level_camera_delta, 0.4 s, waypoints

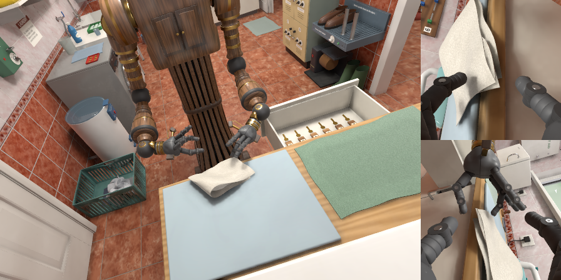R -213 689 643, 100 5 -5, 4 -98 -20, 78, tips 0 -49 145, 23 103 129, 0 48 147, -23 103 129. L -74 736 593, -61 25 -76, -8 92 37, 56, tips 0 38 145, 23 -99 133, 0 -36 147, -23 -101 131. Camera 934, -17 71 68, 97 23 0

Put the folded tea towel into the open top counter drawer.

R500500500500500500501t500500500i500500501m500500500r500500500 L503501494497500499486t500493500i500496497m500507500r500498499
